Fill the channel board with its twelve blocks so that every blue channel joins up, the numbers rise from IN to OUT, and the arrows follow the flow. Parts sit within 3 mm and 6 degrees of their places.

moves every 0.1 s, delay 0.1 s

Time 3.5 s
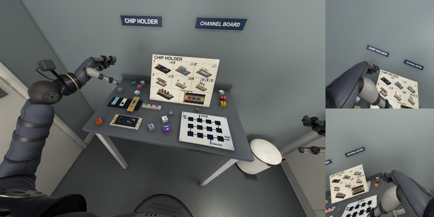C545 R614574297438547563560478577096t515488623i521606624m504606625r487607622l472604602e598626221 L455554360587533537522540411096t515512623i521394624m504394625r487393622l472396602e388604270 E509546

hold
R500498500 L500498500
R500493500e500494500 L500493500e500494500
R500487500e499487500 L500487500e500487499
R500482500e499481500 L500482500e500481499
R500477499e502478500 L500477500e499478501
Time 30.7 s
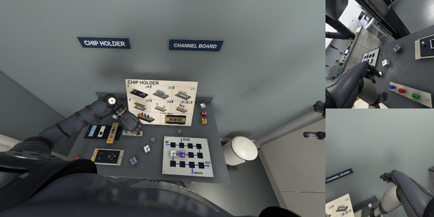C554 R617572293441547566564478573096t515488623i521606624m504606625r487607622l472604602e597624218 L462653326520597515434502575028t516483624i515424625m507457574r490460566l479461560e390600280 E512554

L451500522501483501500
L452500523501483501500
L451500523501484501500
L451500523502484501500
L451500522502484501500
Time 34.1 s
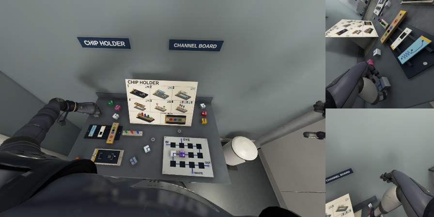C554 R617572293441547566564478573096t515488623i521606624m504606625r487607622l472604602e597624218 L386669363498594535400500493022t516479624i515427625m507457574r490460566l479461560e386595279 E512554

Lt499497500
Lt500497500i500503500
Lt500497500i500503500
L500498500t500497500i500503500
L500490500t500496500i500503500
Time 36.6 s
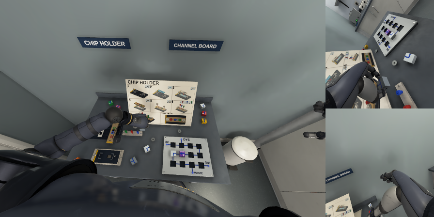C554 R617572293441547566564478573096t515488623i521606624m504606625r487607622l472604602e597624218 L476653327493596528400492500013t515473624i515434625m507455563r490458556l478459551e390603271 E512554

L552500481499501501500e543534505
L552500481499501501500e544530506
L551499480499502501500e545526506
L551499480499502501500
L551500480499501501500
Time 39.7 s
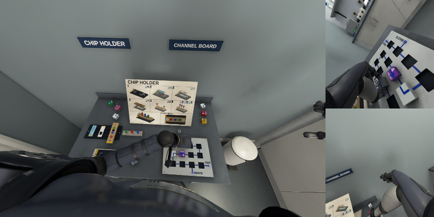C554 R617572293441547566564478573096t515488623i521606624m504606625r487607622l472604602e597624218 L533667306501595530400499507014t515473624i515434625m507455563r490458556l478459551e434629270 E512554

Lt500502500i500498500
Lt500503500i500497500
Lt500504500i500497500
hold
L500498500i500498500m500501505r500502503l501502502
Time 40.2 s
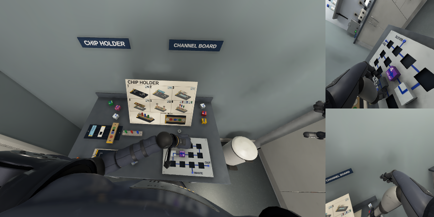C554 R617572293441547566564478573096t515488623i521606624m504606625r487607622l472604602e597624218 L533668306502595531400500507019t515476624i515430625m507455563r490458556l478459551e433629269 E512554

L500490500m500502507r500502506l500502505
L498481500i500499500m499502507r500500505l500501504
L489474501501499500500m499500506r500500503l500501503e494499500
L477470503501497500500t500504500i500496500m500500505r500500502l500500502
L463477505500495501500t500505500i500496500m500500502r500500502
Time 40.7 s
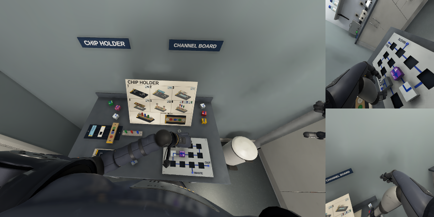C554 R617572293441547566564478573096t515488623i521606624m504606625r487607622l472604602e596624218 L531660306503595532400500507021t515479624i515428625m506457571r490459562l478460555e432629270 E512554

L452487507500495501500m500500502r500500502l501500502
L447495508501495501500r500500502l501500502
L447499510501494501500i500499500r500500502
L448500512501494501500r500500502l500500502
L448500514501494501500
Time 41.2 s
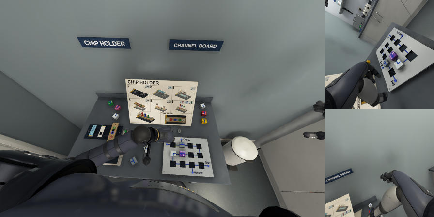C554 R617572293441547566564478573096t515488623i521606624m504606625r487607622l472604602e597624218 L506653310498594533400499497028t515483624i515424625m506457574r490459565l479461558e411622267 E512554

L449500516501494501500
L450501518501494501500e461466492
L450501520501494500500e465464494
L451501522501494501500
L452500524501494501500
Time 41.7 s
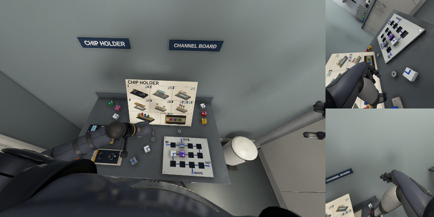C554 R617572293441547566564478573096t515488623i521606624m504606625r487607622l472604602e597624218 L478653319494594534401499486028t515483624i515423625m506457574r490459566l479461560e387603263 E512554

L453500526502495501500
L454500528502495501500
L455500530501494501500
L457500532501494500500
L458500533502494500500
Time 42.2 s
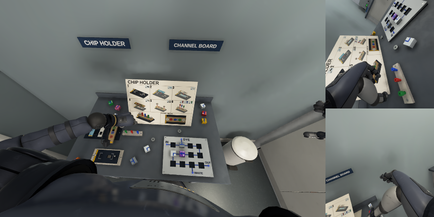C554 R617572293441547566564478573096t515488623i521606624m504606625r487607622l472604602e597624218 L452653334489593535403498475028t515483624i515423625m506457574r490459566l479461560e375582266 E512554

L459500535502494501500
L460501536502494501500
L462501538502494501500e502501507
L464500539502495501500e504508506
L466500540502495500500e507515508
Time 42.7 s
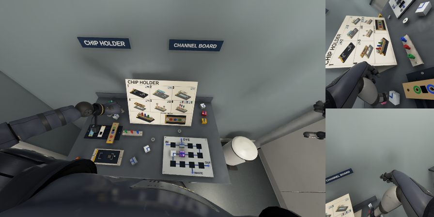C554 R617572293441547566564478573096t515488623i521606624m504606625r487607622l472604602e597624218 L430653354484592537407498464028t515483624i515423625m506457574r490459566l479461560e373574271 E512554

L467500542502494500500
L468501543502494501500
L470503543502495501500
L475507539502495501500
L480510533502495501500
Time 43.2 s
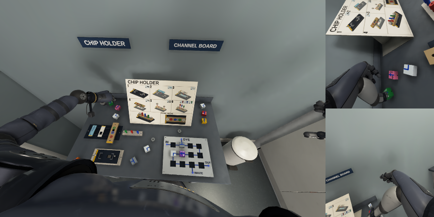C554 R617572293441547566564478573096t515488623i521606624m504606625r487607622l472604602e597624218 L412654378480590538411499455028t515483624i515423625m506457574r490459566l479461560e380585278 E512554

L486513521502496501500
L493515511502497501500
L497512504
L499506501
hold
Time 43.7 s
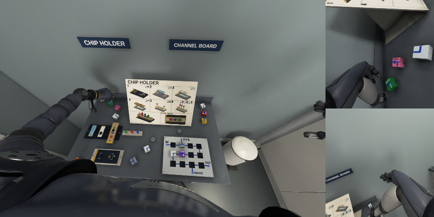C554 R617572293441547566564478573096t515488623i521606624m504606625r487607622l472604602e597624218 L405660388477589539414500450028t515483624i515423625m506457574r490459566l479461560e387593284 E512554

L500501499
hold
hold
L499506500
L499512500500501500500
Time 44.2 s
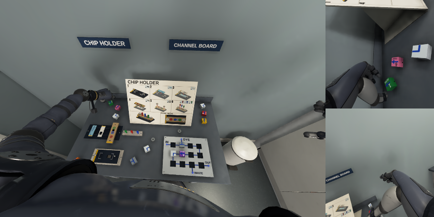C554 R617572293441547566564478573096t515488623i521606624m504606625r487607622l472604602e597624218 L405661388477589539414500450028t515483624i515423625m506457574r490459566l479461560e387594284 E512554

L499515501
L499514501500502500500t500496500i500504500
L500511500t500495500i500505500
L500507500i500505500
Lt500496500i500505500
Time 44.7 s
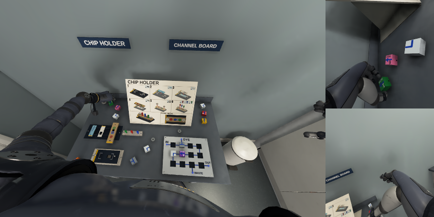C554 R617572293441547566564478573096t515488623i521606624m504606625r487607622l472604602e597624218 L405668388478589540412500452024t515481624i515426625m506457574r490459566l479461560e391598286 E512554

Lt500497500i500505500
Lt500497500i500505500
Lt500497500i500505500
Lt500496500i500505500
L500498500i500506500
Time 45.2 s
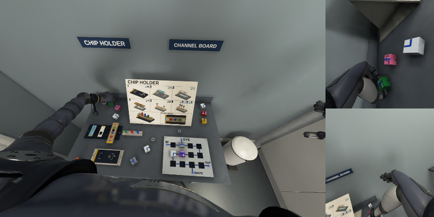C554 R617572293441547566564478573096t515488623i521606624m504606625r487607622l472604602e597624218 L404669388478589540412500452017t515476624i515432626m506457574r490459566l479461560e392598286 E512554

L500491499t501496499i501505498
L501482498t501488497i502513496m500500498r500500498l500500498
L504473492499504500500t502480494i503519493m500500497r500500497l501500497
L509469483499509500500t502479494i503519494
L514475473499513500500t501479494i503520493m500500497r500500497l501499497
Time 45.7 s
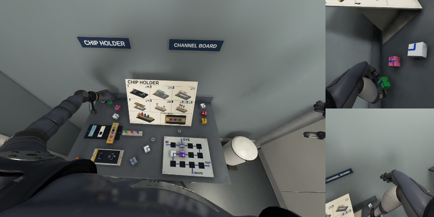C554 R617572293441547566564478573096t515488623i521606624m504606625r487607622l472604602e597624218 L405661387478589540411499454014t515475624i515435625m506457573r490459564l479461558e387594284 E512554

L518484466499516500500m500500497r500500497
L520491462498518500500m500500497l500500498e484481483
L521496462498518500500t502479494m500500497r500500497l500500498e486481485
L522499462498518500500e490487487
L524500463499518500500m500500497r500499497l500499498e492489489
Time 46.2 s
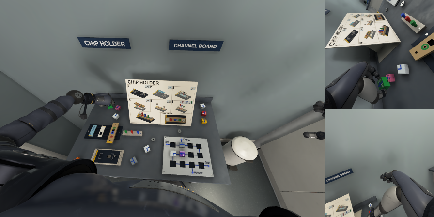C554 R617572293441547566564478573096t515488623i521606624m504606625r487607622l472604602e597624218 L415653369490590543402498481013t515474624i515435625m506457568r490459560l479460554e378583275 E512554

L526500465499518501500
L527501465498518501500m500500497r499499498l500499498
L528501466498518501500
L530500468499518501500
L531499469499518501500m500499499r500499499l500499499
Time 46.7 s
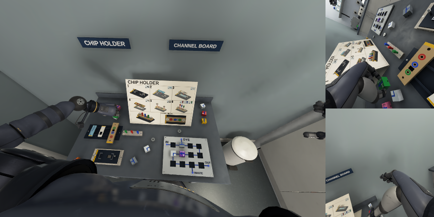C554 R617572293441547566564478573096t515488623i521606624m504606625r487607622l472604602e597624218 L430654349503591542401496516013t515474624i515435625m507457564r490458557l478459552e374578270 E512554

L531500470499518501500
L533500472499518501500
L535500473499518501500
L536499475499518501500
L536500476499518501500
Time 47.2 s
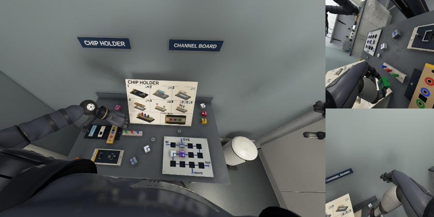C554 R617572293441547566564478573096t515488623i521606624m504606625r487607622l472604602e597624218 L448653333514591538413494548014t515474624i515435625m507456563r490458556l478458551e376581271 E512554

L537500477499518501500
L538500479500518501500
L539499480500518501500
L540499482500518502500
L541500484500518502500
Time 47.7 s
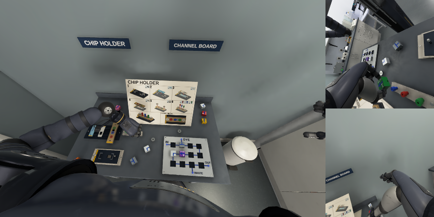C554 R617572293441547566564478573096t515488623i521606624m504606625r487607622l472604602e597624218 L469653320524592531434492575014t515474624i515435625m507456563r490458556l478458551e384594277 E512554

L541500485500517501500
L542500486500517501500
L542500488500518501500
L543500490500518501500
L543500492500518502500
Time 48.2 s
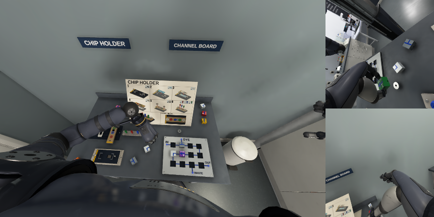C554 R617572293441547566564478573096t515488623i521606624m504606625r487607622l472604602e597624218 L492654311530593522463490592014t515474624i515435625m507456563r490458556l478458551e403608288 E512554

L543502493500518502500
L543505494501517501500
L538510494501516500500
L530514495501514500500
L517516497500509501500
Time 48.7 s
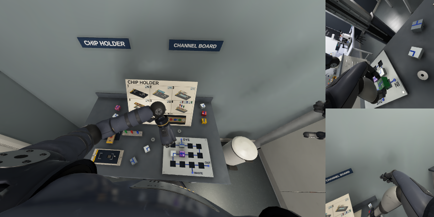C554 R617572293441547566564478573096t515488623i521606624m504606625r487607622l472604602e596624218 L515656307534593512496489599014t515474624i515435625m507456563r490458556l478458551e428614300 E512554

L506515499500504500500
L501511500
L499506499
L499502499500500500500
hold
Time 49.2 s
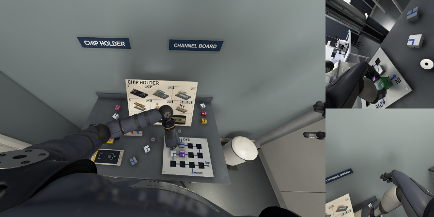C554 R617572293441547566564478573096t515488623i521606624m504606625r487607622l472604602e597624218 L520663306534593510504488599014t515474624i515435625m507456563r490458556l478458551e435615300 E512554

hold
L500503500501502500500
L499506499502504500500
L500505498
L501503498
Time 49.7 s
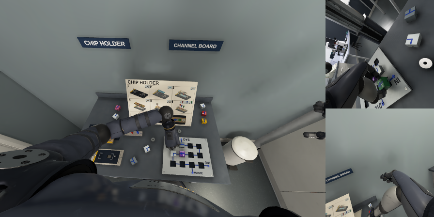C554 R617572293441547566564478573096t515488623i521606624m504606625r487607622l472604602e597624218 L520664306535593510508487599014t515474624i515435625m507456563r490458556l478458551e435615300 E512554

L502502498500501500500
L502502498
L501502499499500499500
L500502499497500498500
L498503501495500496500
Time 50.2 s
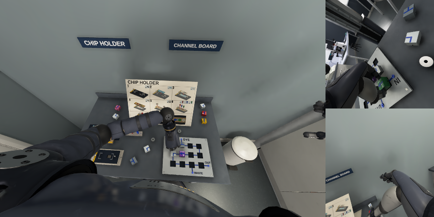C554 R617572293441547566564478573096t515488623i521606624m504606625r487607622l472604602e597624218 L520666305535593509509487599014t515474624i515435625m507456563r490458556l478458551e436616300 E512554

L497504502493500494500
L497504503492500493500
L497504503493500494500t501484496i502515496m500499500
L498503502496500496500t500495499i501505499m500499500
L498502500t500501500i500499500m500501500
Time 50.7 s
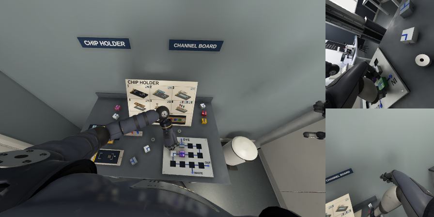C554 R617572293441547566564478573096t515488623i521606624m504606625r487607622l472604602e597624218 L520668306544590498508498600014t515474624i515435625m507456563r490458556l478458551e434616298 E512554

Lt500503500i500498500m500501500
L499501500t500503500i500497500
Lt501504500i500496500
hold
Lt500501500i500496500
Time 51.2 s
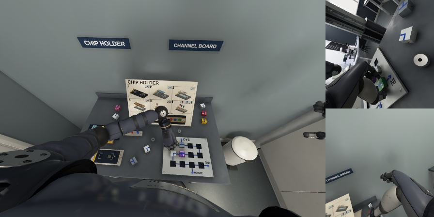C554 R617572293441547566564478573096t515488623i521606624m504606625r487607622l472604602e597624218 L519668306546589497508499600019t515478624i515433625m507456563r490458556l478458551e433617298 E512554

L500499500
L500491500t501500500i501496500
L499481498500499500500
L492473491500496501500i500498500m500500504r500502502l500501501
L484470483499493502500t500504500i500495500m500500506r500502506l501502505
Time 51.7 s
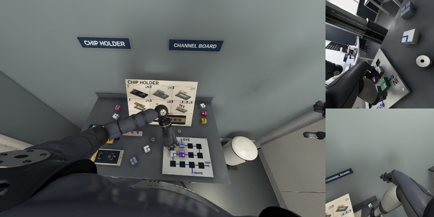C554 R617572293441547566564478573096t515488623i521606624m504606625r487607622l472604602e597624218 L519664306546589497507499600022t515479624i515428625m507456563r490458556l478458551e432616299 E512554

L474477472499490502500m500500506l500502504
L466486465499487502500m500500506l501502504
L459494464499486502500m500500505r500500502l500501504
L456498467499486502500m500500504r500500502l501501504
L453500474499486502500r500500502l500500503
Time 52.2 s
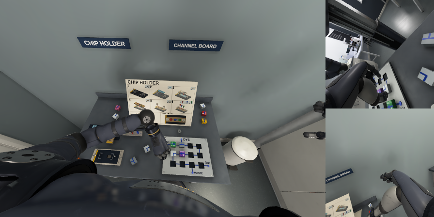C554 R617572293441547566564478573096t515488623i521606624m504606625r487607622l472604602e597624218 L504654291542591505487500599028t515483624i515423625m507456572r490460562l478461556e411613288 E512554

L450500482499486502500r500500502
L448501491499486501500r500500502
L448503497500486501500r500500502
L452507500500486501500l501500500
L460510501500486501500
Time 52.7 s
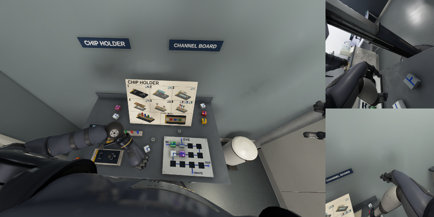C554 R617572293441547566564478573096t515488623i521606624m504606625r487607622l472604602e597624218 L476654284536592515461500592028t515483624i515423625m507456574r490460565l478461559e381592272 E512554

L474514502500489500500
L486515501500494500500
L494512500
L499507500500499500500
hold
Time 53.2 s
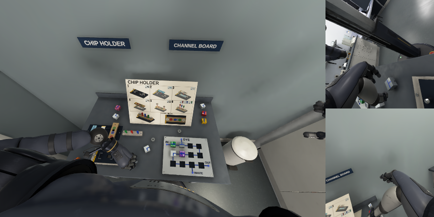C554 R617572293441547566564478573096t515488623i521606624m504606625r487607622l472604602e597624218 L463660284533592521447500584029t515483624i515423625m507456574r490460566l479461559e374579268 E512554

hold
hold
L500507500
L500513500500499500500
L500515499
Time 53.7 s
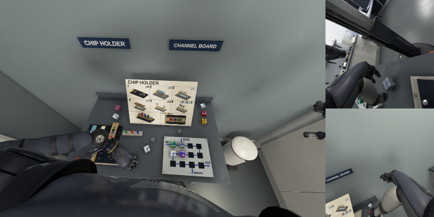C554 R617572293441547566564478573096t515488623i521606624m504606625r487607622l472604602e597624218 L463663284533592521446500584029t515483624i515423625m507456574r490460566l479461559e374580267 E512554

L499514499500499500500t500496500i500503500
L499511499t500495500i500504500
L500507500
Lt500496500i500503500
Li500503500
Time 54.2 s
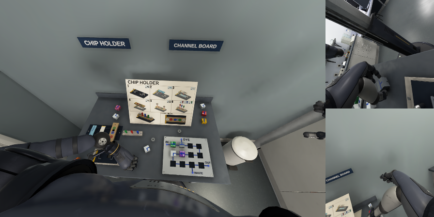C554 R617572293441547566564478573096t515488623i521606624m504606625r487607622l472604602e597624218 L463669284533592521445500583022t516479624i515427625m507456574r490460566l479461559e376584266 E512554

Lt499497500i499503500
Lt499497500i499503500
Lt500497500i500503500
L500498500t500496500i500504500
L500491500
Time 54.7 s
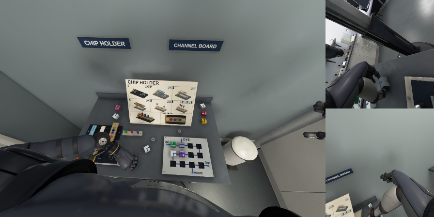C554 R617572293441547566564478573096t515488623i521606624m504606625r487607622l472604602e597624218 L463669284533592521445500583016t515475624i515431625m507456574r490460566l479461559e376584266 E512554

L501482501500499500500t500501500i500499500
L509473505500496501500t500493498i501507498m500500499r500500499l500500499
L518469511500493502500t501485496i502515496m500500497r500500497l500500497
L530475518501490502500t502479494i503520494
L540484524501487502500m500500497r500500497
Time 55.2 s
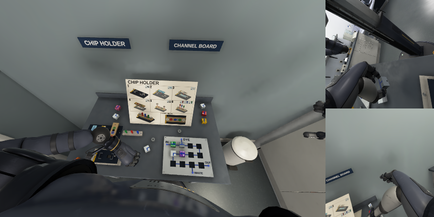C554 R617572293441547566564478573096t515488623i521606624m504606625r487607622l472604602e597624218 L468657288529593524439499579013t515473624i515433625m507456572r490460564l479461558e375581268 E512554

L546492526500485502500t502480494m500500497r500500497l501499498
L547496525499485503500m500500497l501499498
L549498520499485503500m500500497r500500497l501499498e546552509
L552499513500485503500i502519494m500500497r500500497l500500498e551549506
L553500505500485502500e554543504
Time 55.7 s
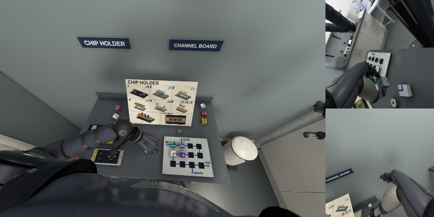C554 R617572293441547566564478573096t515488623i521606624m504606625r487607622l472604602e597624218 L494654300517594530420496559013t515472624i516433625m507456567r490460560l479460554e392606273 E512554

L553499499500485502500m500500497r500499497l500500498e556538500
L553499491499486502500e558534495
L551500485499486502500e558529489
L548500478499485503500m500499498r499499499l500499499e555523482
L545500471499485503500e553518475
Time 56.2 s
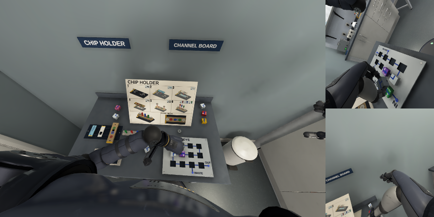C554 R617572293441547566564478573096t515488623i521606624m504606625r487607622l472604602e597624218 L522654296504595531407492535013t515472624i515433625m507456564r490459557l479460552e423626271 E512554

L543502468500486502500
L539506469500486502500r500498499l500499499
L533510473499487501500
L525514480499489501500
L513516489499493501500
